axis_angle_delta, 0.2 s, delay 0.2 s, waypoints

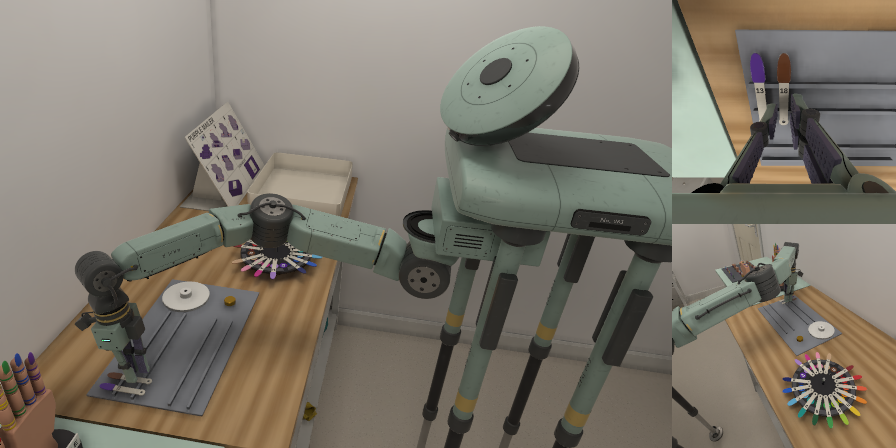R 815 235 43, -13 0 -99, -3 -100 0, 17. Base. Camera 358 928 853, 7 -86 -50, -99 -12 7

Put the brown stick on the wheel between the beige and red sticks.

position: 0.0 0.0 -1.4; rotation: 0.05 -1.00 0.02 0.3
base: 0.0 0.0 0.0
